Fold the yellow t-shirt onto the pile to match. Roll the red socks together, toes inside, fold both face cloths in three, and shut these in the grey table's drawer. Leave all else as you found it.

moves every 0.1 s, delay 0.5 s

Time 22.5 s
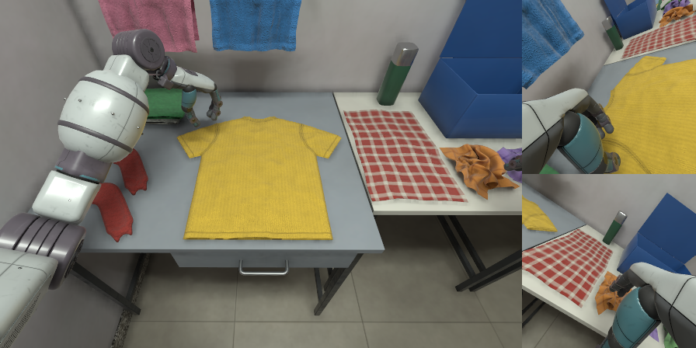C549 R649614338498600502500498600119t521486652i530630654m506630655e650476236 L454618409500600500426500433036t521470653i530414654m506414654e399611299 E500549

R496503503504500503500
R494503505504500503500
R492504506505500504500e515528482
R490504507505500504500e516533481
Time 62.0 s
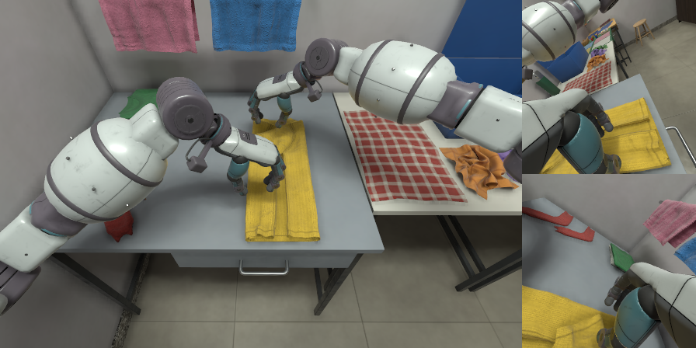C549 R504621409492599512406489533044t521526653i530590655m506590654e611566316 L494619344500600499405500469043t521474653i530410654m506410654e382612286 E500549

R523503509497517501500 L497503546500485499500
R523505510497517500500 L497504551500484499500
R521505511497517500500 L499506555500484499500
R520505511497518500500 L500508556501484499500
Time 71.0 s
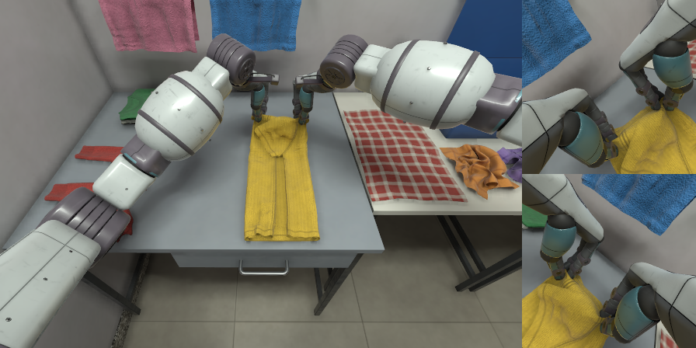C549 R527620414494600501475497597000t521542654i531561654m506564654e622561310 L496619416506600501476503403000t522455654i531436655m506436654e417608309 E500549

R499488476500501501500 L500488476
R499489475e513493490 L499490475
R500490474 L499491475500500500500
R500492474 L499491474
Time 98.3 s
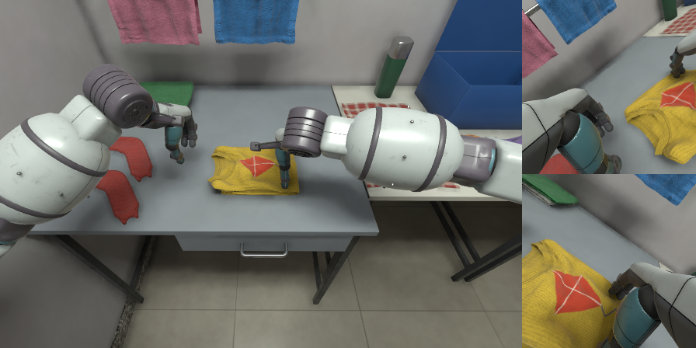C549 R514639377500600501500499600103t521497654i529620655m506620655e621576305 L447619374500600499483499402045t521475653i530409654m506410655e367608274 E500549

Ri500499500 B476500501
hold
Rt500498500i500502500m500503500
Rt500497500i500504500m500505499
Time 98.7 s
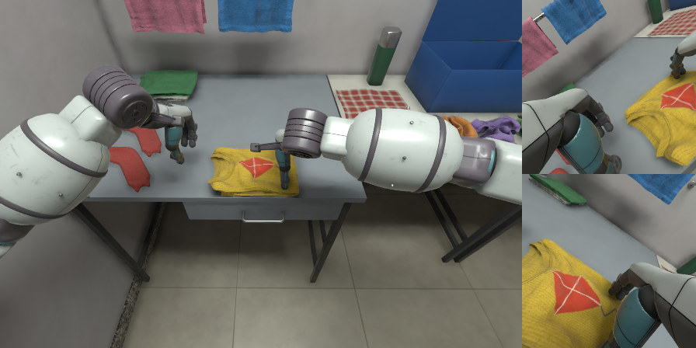C549 R514639378500600501500499600104t521496653i529620655m506620655e621577306 L446619375500600500483500402045t521475653i530409654m506410655e367609274 E500549

Rm500506499
Ri501502500
hold
hold
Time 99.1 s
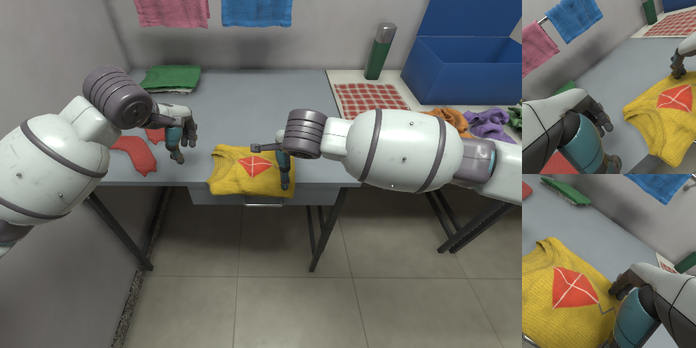C549 R514639378500600501500499600103t521496653i529620655m506619655e621577306 L446618375500600500483500402045t521475653i530409654m506410655e367609275 E500549

hold
Rm499500501
hold
R500500500500500500500t500501500m499499501 Lt500501500i500499500m500499500
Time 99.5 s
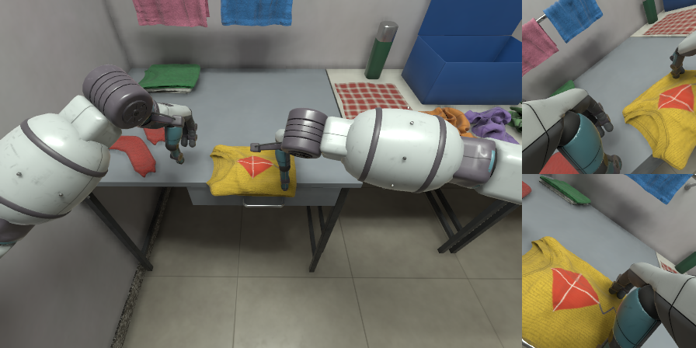C549 R514639377500600501500499600111t521493653i529624655m506624654e621577305 L447619374500600499483499402045t521475653i530409654m506410655e367609274 E500549

R501496500t500505500i500496500m500495500 L506500499501500500500t500504500i500496500m500495500
R503491500501499500500t500508500i500493500m500491500 L513500498502501500500t500508500i500492500m500492500
R504486500501498500500t500510500i500490500m500489500 L520500496503502499500t500510500i500490500m500490500
R505484499501497500500t500511500i500490500m500489500 L522500495503502499500t500509500i500491500m500491500
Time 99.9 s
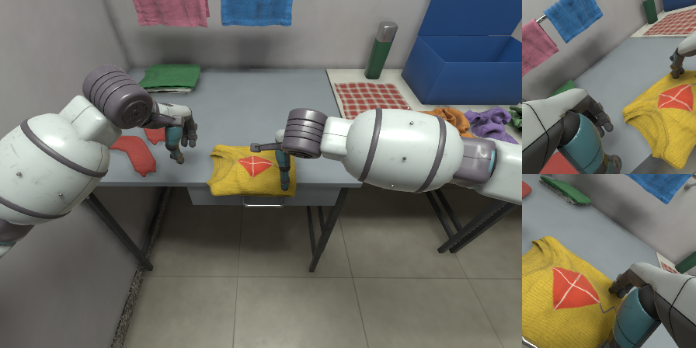C549 R514639377500600501500499600111t521493653i530624655m506625654e621577305 L447619374500600499483499402045t521475653i530409654m506410655e367609274 E500549

R505482498502497500500t500511500i500490500m500489500 L524501493503502499500t500506500
R505482497502497500500t500505500i500490500m500490500 L526501493504502500500
R504482496502497500500t500504500i500496500m500495500e510489496 L527501492504502499500
R505484495502496500500t500503500i500496500m500497500 L527501491505502499500
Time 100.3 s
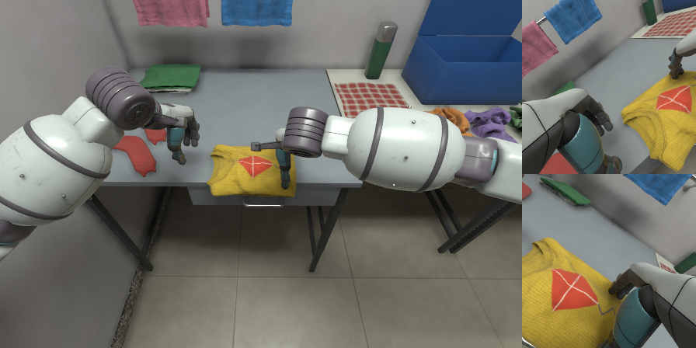C549 R514638377500600501499499600102t522497653i530620655m506620655e622576305 L449619374500600501482501402052t521478653i530406654m506405655e368609274 E500549

R503489492504496501500t500505500 L523502488506502499500
R502494489507496501500t500499500i500501500 L519502484507503499500
R503499482511496502500t499500500i500501500 L513504480510501498500
R502501474515496502500t499500500i500499500 L509506476513500497500
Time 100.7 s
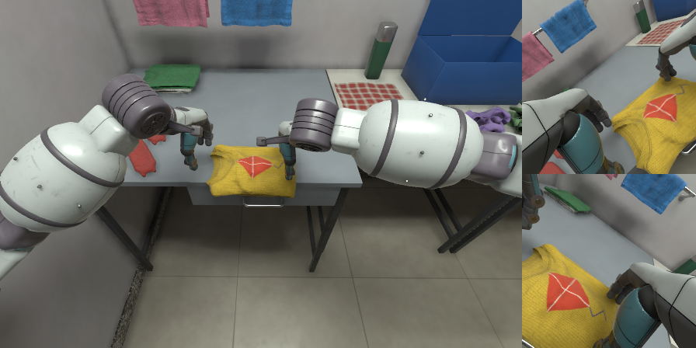C549 R516631376500600504495496600077t522509653i530607655m506607655e625573303 L458619372501600505479505402069t521487653i530397654m506397655e372613275 E500549

R502504465517496503500t500501500e521515472 L508509471516499496500
R501504459519496503500e521516470 L508511467517498496500
R501507456519496503500e520520467 L507515466518498496500
R500508456519496503500e517523467 L507517467518498496500
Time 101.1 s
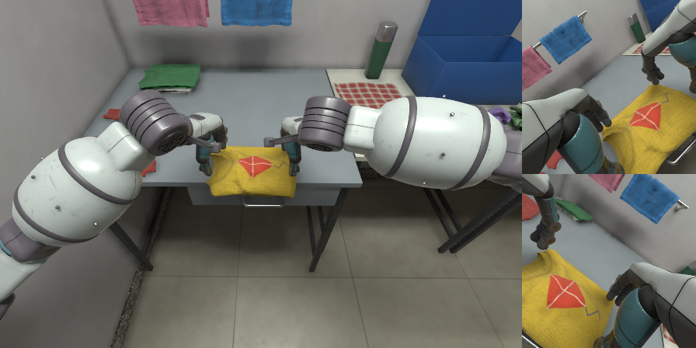C549 R517626374499600510490490599071t522513653i530604655m506604655e630571300 L468620368503599513477513404070t521487653i530397654m506397655e375617274 E500549

R500509461519496503500 L506518471518498496500
R499509467519495503500 L505519476518497496500e504521441
R498510477518496503500 L504519483518498496500
R497512486518497504500 L503519488518498497500
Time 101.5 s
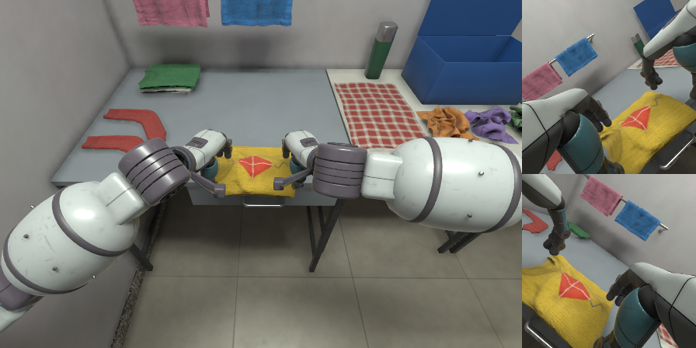C549 R518626362494595532486468594071t521512653i530603655m506604655e638576290 L472622358507594533479534408070t521487653i530397654m506396655e372624259 E500549

R496515493517499504500 L502520493517498498500
R496518495516499504500e494523489 L502520495516498498500
R496519496515500503500e492522492 L502519496515499498500
R497519497514500503500e491521493 L501518497514499497500
